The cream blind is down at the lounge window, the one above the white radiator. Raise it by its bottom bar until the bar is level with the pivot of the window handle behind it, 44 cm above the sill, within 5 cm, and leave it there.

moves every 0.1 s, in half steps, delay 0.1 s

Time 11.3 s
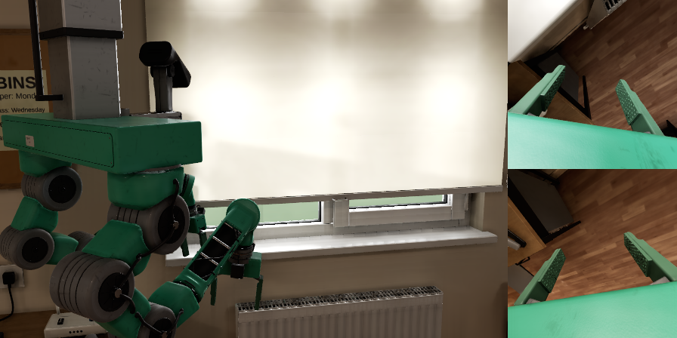C510 R484645555489599512599511495104e443617473 L449645646515599501576490436088e379614580

hold
B501501497
B502502489
B505504478
B507506467
B510508457
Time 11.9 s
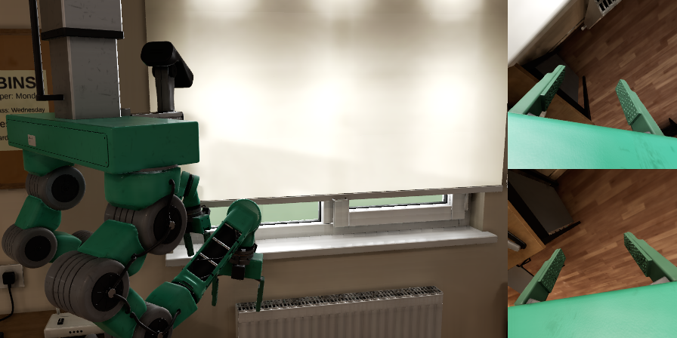C510 R486645553490599513599511490104e441617473 L454645646515599501573490432088e381614582

B512509448
B514510439
B515512432
B516513426
B518513423
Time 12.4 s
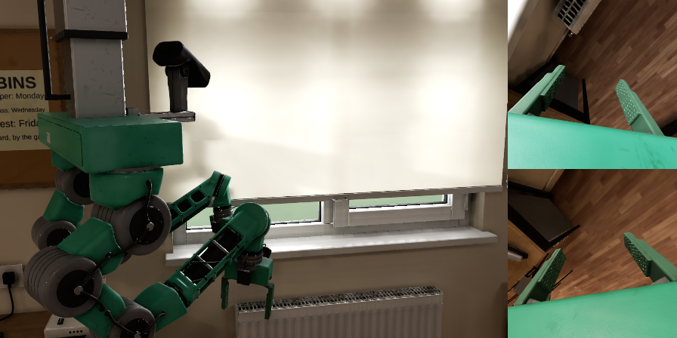C510 R492645544493599515595511469104e433617476 L481645642514599498557490418088e395614594

B519513420
B519514419
B518514419
B517513422
B516512427
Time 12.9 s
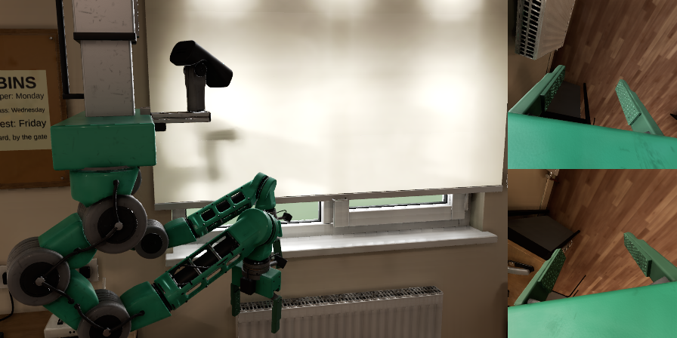C510 R498645530498599516581512443104e421617482 L516645626513599494530490405088e420614606

B515512432
B514511438
B513510445
B510508455
B508506465
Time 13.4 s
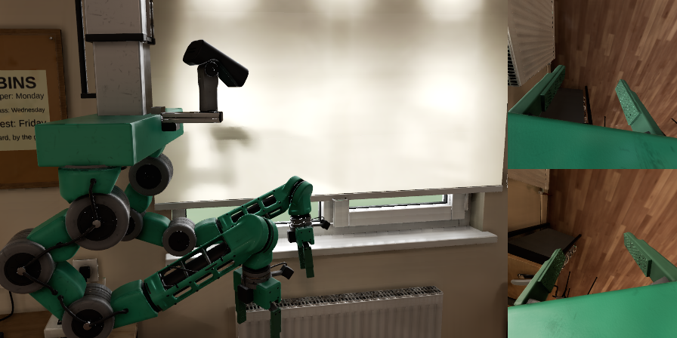C510 R499645518501599516566511426104e412617490 L539645607511599491507490401088e442614610

B505504476
B503502486
hold
hold
hold
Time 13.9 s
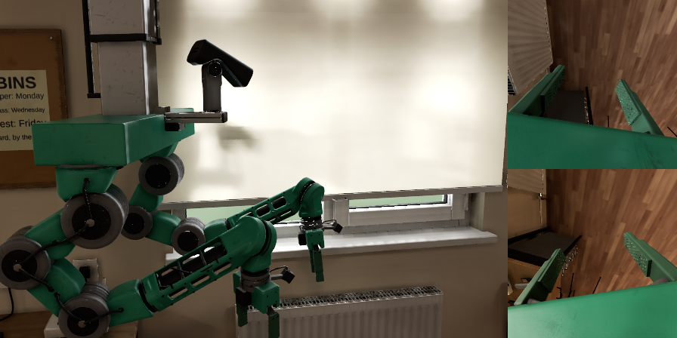C510 R499645514502599516561511421104e410617492 L545645601511599490501490401088e449614610

hold
hold
L510490512503492499487
L518480525506482497500
L529468540510472494500
L533462546513466493500
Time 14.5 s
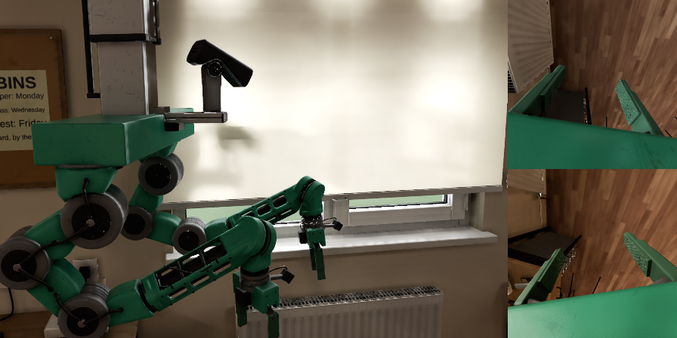C510 R499645514502599516561511422104e410617492 L546643603512599492506492401088e450614610

L534458551514462491500
L536458552514462491500
L536458552514462491500
L534458551513464493500
L533458553513464493500
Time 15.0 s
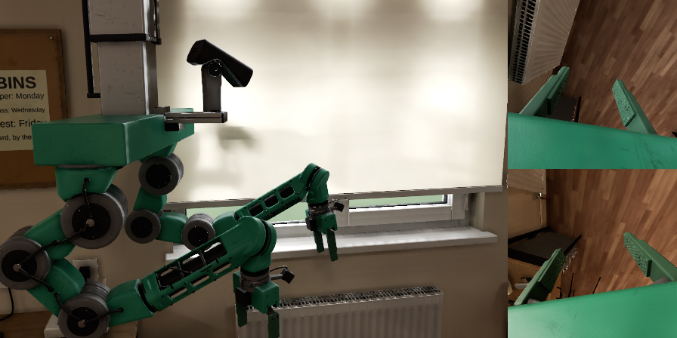C510 R499645515502599516561511422104e410617492 L555633616519598508537501407075e457611611

L532458555515462492500
L532460555515462492500
L532460552514462491500
L531460554514464491500
L530460556514464491500
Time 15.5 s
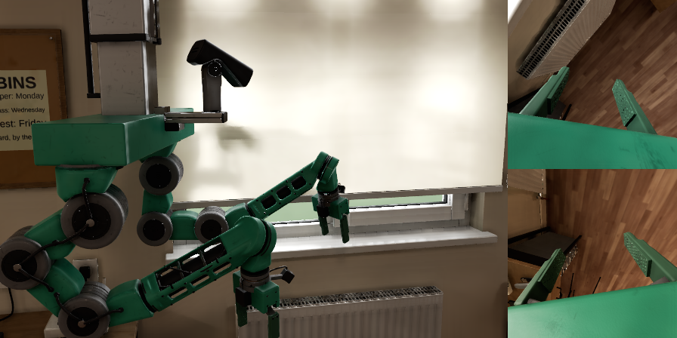C510 R499645514502599516561511422104e410617492 L563623629519595525565507425075e467606611

L530462556513464493500
L530460556513462493500
L530460556514462491500
L527462557515464492500
L526464558515464492500
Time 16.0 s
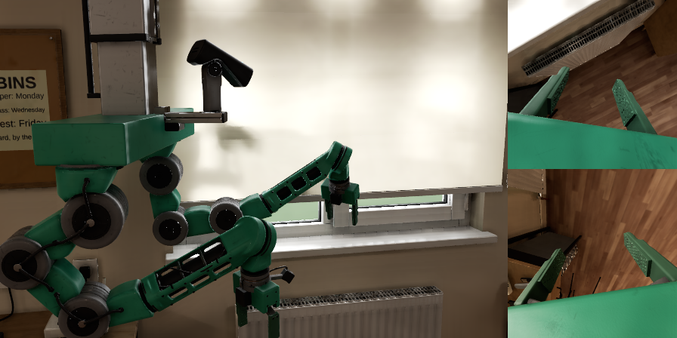C510 R499645515502599516561511422104e410617492 L571613643514590541587509451075e478599613

L525464560514462491500
L524464562514462491500
L522466561514464491500
L520472562513464493500
L517476563513464493500
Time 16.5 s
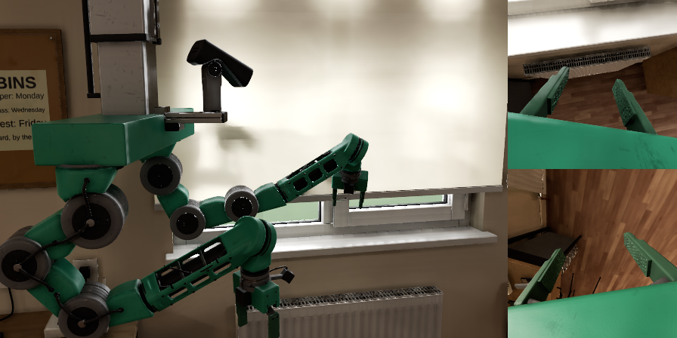C510 R499645515502599516561511422104e410617492 L577604659504584555598507482075e489590616

L513482563513466493500
L508490558513470493500
L502500548510474494500
L499504538507480495500
L498504521506488497500
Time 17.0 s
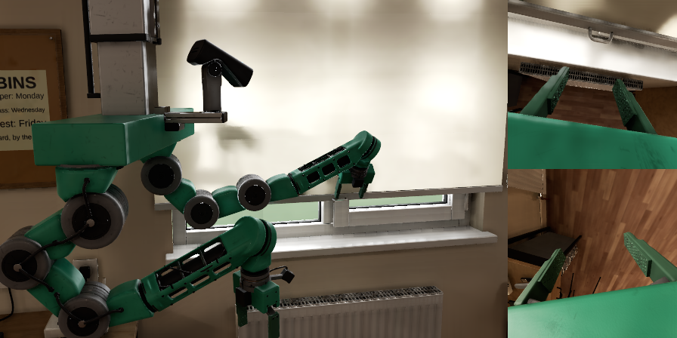C510 R499645515502599516561511422104e410617492 L580600673492578562599502512075e497583621

L498502508503496499500
hold
hold
hold
L500510522
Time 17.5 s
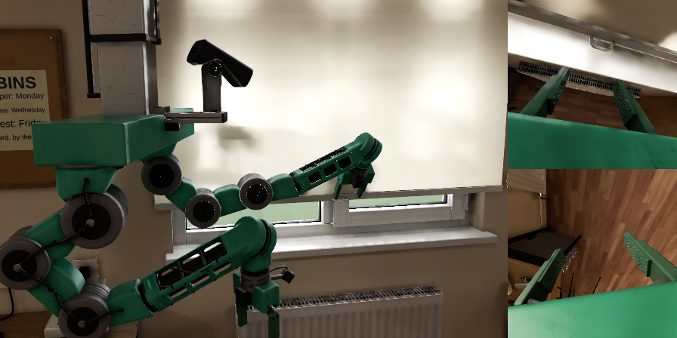C510 R499645515502599516561511422104e410617492 L580601676489577563599500517075e498583622

L499520546
L497530566
L497530571
L495530567
L494526560
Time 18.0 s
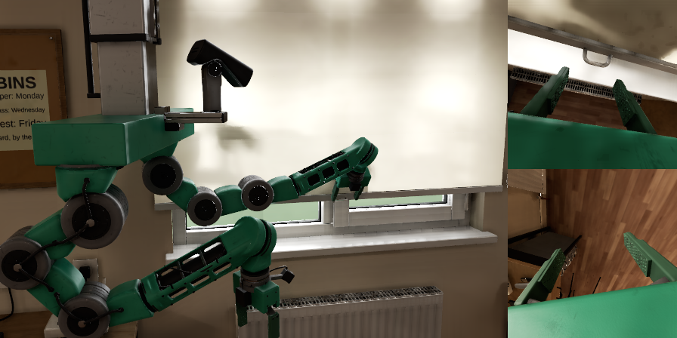C510 R499645515502599516561511422104e410617492 L579607689489577563599500517075e499585627

L495522549501502498500
L496516534
L498510517
hold
hold
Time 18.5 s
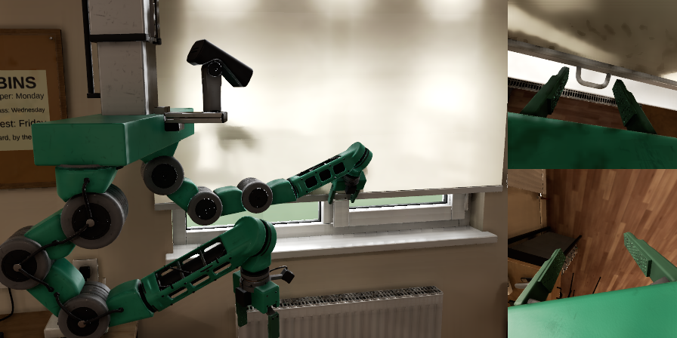C510 R499645515502599516561511422104e410617492 L578611698490577563599500516075e498588631

L500500500500500500460
L500500500500500500460
L500500500500500500460
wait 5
L500500500500500500460
L500500500500500500460
L500500500500500500460
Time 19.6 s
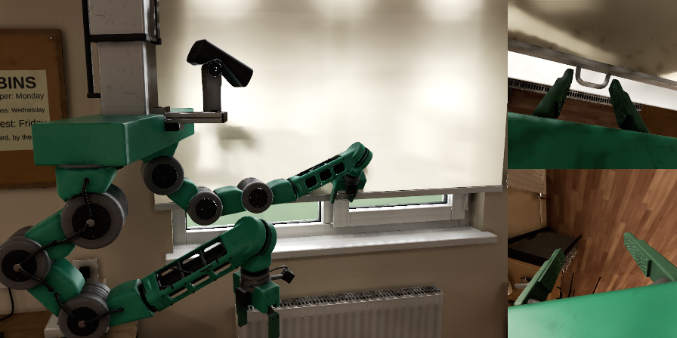C510 R499645515502599516561511422104e410617492 L578611698490577564599499516056e498588631

L500500500500500500490
L500500500500500500490
L500500500500500500490
hold
hold
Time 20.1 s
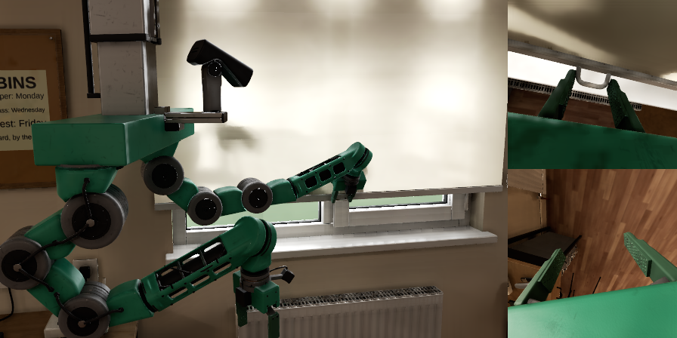C510 R499645515502599516561511422104e410617492 L578611698490577564599499516053e498588631

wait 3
L500478500
L500452500
L500418500
L500400500
L500390500
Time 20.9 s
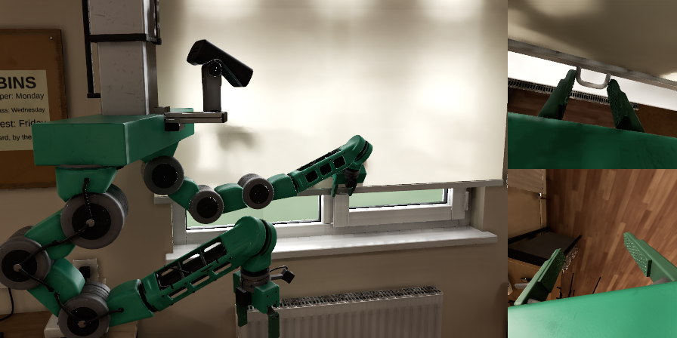C510 R499645514502599516561511422104e410617492 L578605698490577564599499516053e499583632

L500390500
L500388500
L500390500
L500388500
Re500502500 L500390500e512416504
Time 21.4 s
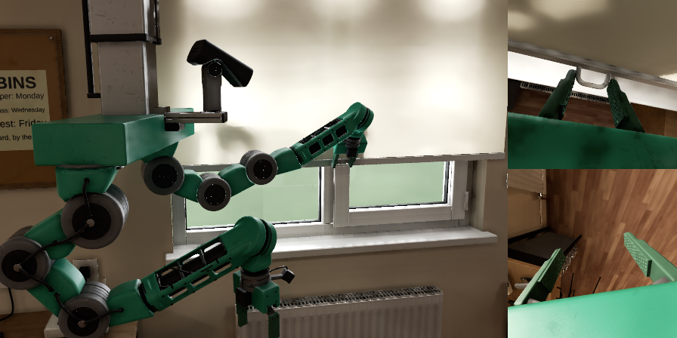C510 R499645515502599516561511422104e410617492 L578575698490577563599500516053e502563633

L500396500
L503406499
L502424501
L503440499
Re500502500 L501466498e503478499
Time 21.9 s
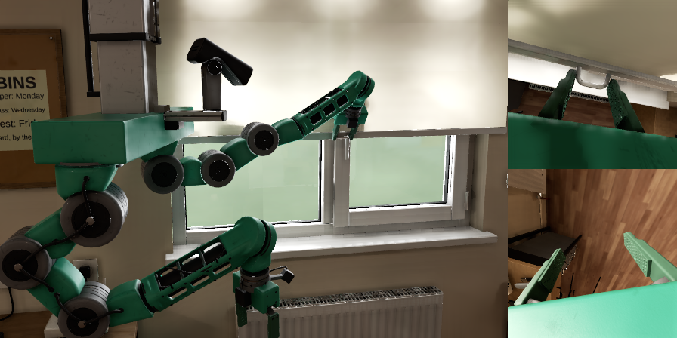C510 R499645514502599516561511422104e410617492 L578551698490577563599500516053e503541633

Le504502500
hold
hold
hold
L502502501500500500518
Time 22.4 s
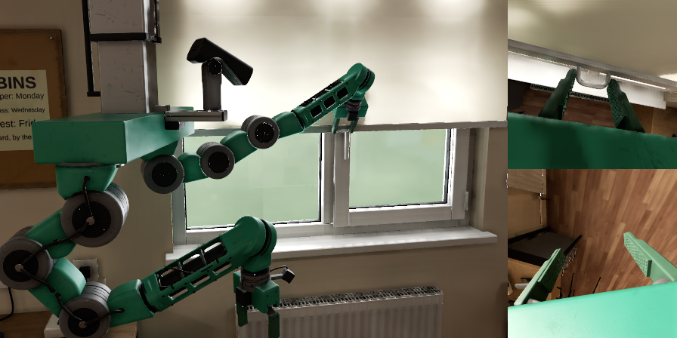C510 R499645515502599516561511422104e410618492 L578547698490577563599500516053e503538633

hold
hold
hold
hold
L500502500
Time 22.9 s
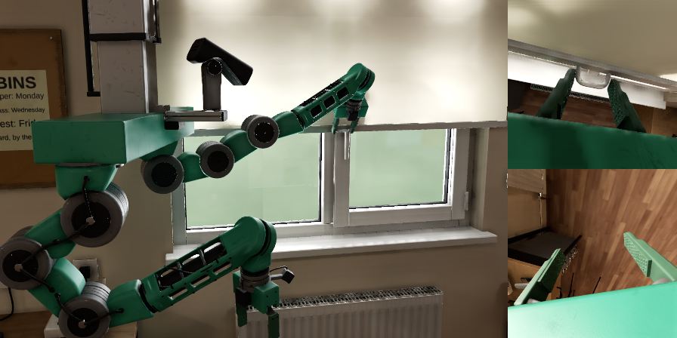C510 R499645514502599516561511422104e410618492 L579547698490577563599500516059e503537633

hold
hold
L502500488500502500533
L506502467498506499500
L508504441498510499500
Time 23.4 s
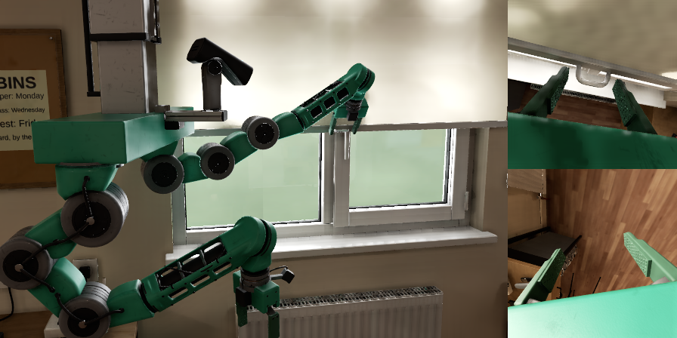C510 R499645515502599516561511422104e410618492 L579547698490577563599500516076e503538633

L507506420496514500500
L502510409495516502500
L495514405495518502500
L489516409496518500500
L485518416496516500500
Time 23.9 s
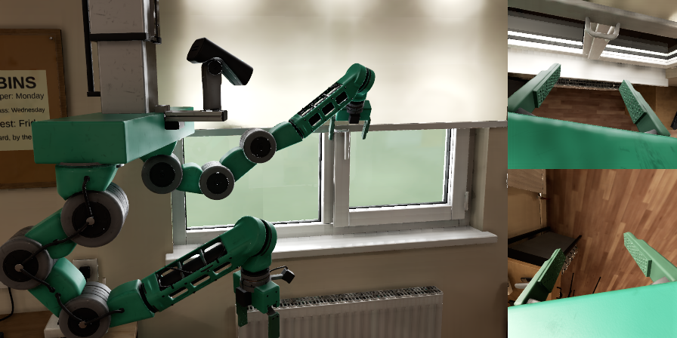C510 R499645515502599516561511422104e410617492 L579549676499579562600500502104e501547624

L484516431495512502500e479532471
Re500502500 L485514443495510502500e485530477
Re500498500 L490510463497506501500e491522486
L496504482
hold
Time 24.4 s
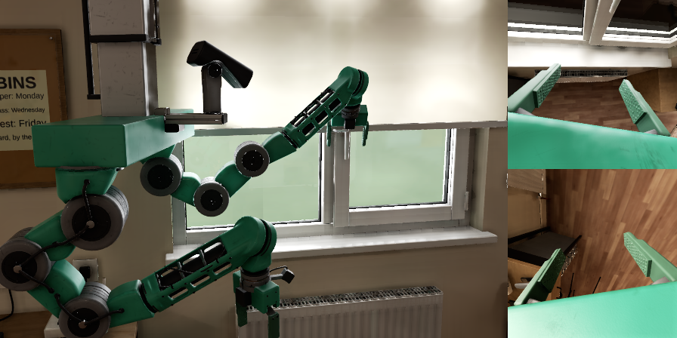C510 R499645514502599516561511422104e410618492 L576552662505580559600499492104e496556617

L500500500
hold
hold
hold
hold
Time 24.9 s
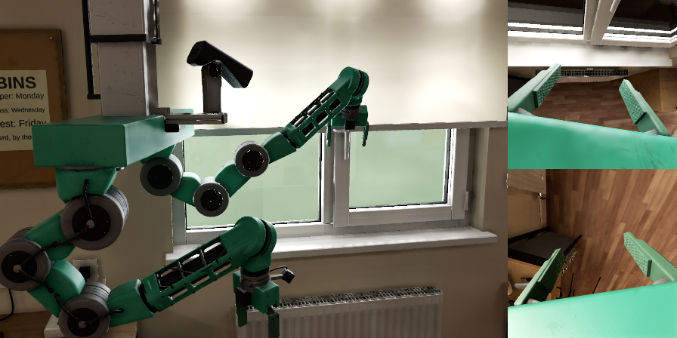C510 R499645514502599516561511422104e410617492 L576552662505581559600500492104e496556617

hold
hold
hold
hold
hold
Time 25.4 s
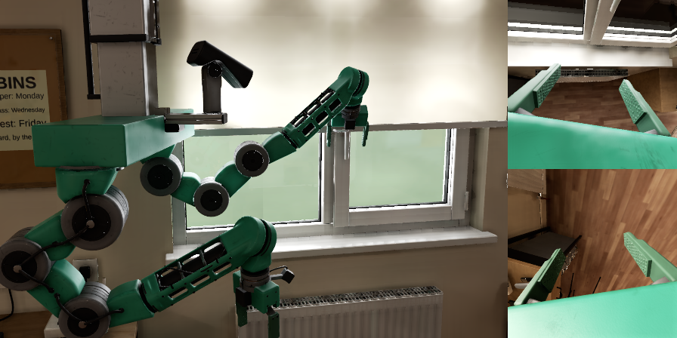C510 R499645515502599516561511422104e410617492 L576552662505581559600500492104e496556617

done
